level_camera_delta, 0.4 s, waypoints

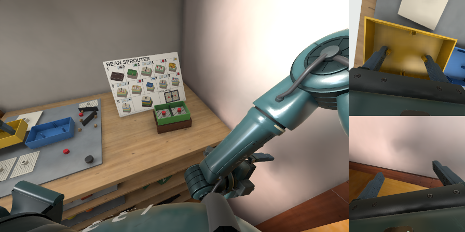R 249 394 184, 91 33 25, 24 -91 33, 110. L -686 410 333, -11 97 22, 87 -1 49, 85. Base. Camera 487, 0 67 74, 100 0 0

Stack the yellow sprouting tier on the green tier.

R500500500 L629450530499505501494 B500500500
